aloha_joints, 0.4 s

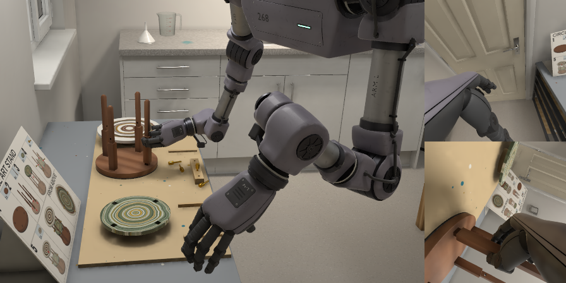R joints -42 26 50 38 61 -68, 45 -640 928, 46 -84 -27, 88 48 0, 16, tips 15 30 124, 22 61 126, 5 61 125, -12 43 56, -28 41 51. L joints 0 5 129 21 -97 8, 421 223 1147, -13 -25 -96, -99 13 10, 96, tips 15 12 123, 26 -105 124, 5 -106 125, -16 -106 122, -40 -102 103. Torso joints 784. Base. Camera 880 775 1629, -57 -72 -39, -79 61 3
[-0.001, 0.096, 2.248, 0.364, -1.685, 0.147, 1.00, 0.015, 0.012, 0.123, 0.026, -0.105, 0.124, 0.005, -0.106, 0.125, -0.016, -0.106, 0.122, -0.040, -0.102, 0.103, -0.727, 0.457, 0.868, 0.655, 1.070, -1.181, 0.16, 0.015, 0.030, 0.124, 0.022, 0.061, 0.126, 0.005, 0.061, 0.125, -0.012, 0.043, 0.056, -0.028, 0.041, 0.051, 0.784, 0.000, 0.000, 0.000]

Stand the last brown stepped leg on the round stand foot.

[-0.001, 0.097, 2.248, 0.365, -1.684, 0.148, 1.00, 0.015, 0.012, 0.123, 0.026, -0.105, 0.124, 0.005, -0.106, 0.125, -0.016, -0.106, 0.122, -0.040, -0.102, 0.103, -0.652, 0.438, 0.738, 0.597, 1.116, -1.130, 0.01, 0.020, 0.064, 0.109, 0.020, 0.042, 0.118, 0.005, 0.044, 0.117, -0.012, 0.043, 0.056, -0.028, 0.041, 0.051, 0.784, 0.000, 0.000, 0.000]
